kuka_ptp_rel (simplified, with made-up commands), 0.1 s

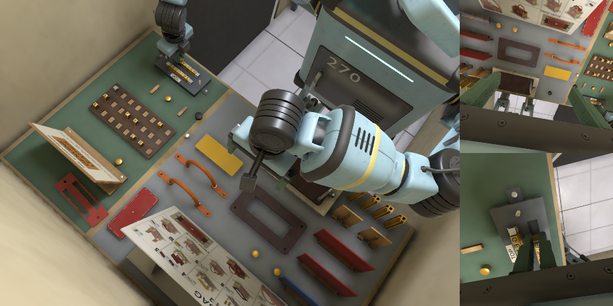R joints 62 102 -92 120 78 -57 113, 191 -515 50, -9 1 -100, -100 2 9, 10. L joints 117 -2 -81 65 -78 104 -110, 459 -60 399, 0 0 -100, 0 -100 0, 110. Torso joints 505. Base. Camera 729 6 1115, -33 -16 -93, -62 78 9

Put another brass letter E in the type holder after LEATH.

R: PTP_REL {A1 -0.13, A2 -0.32, A3 -0.15, A4 -0.39, A5 -0.10, A6 0.27, A7 -0.01}
R: GRIP(0.0)
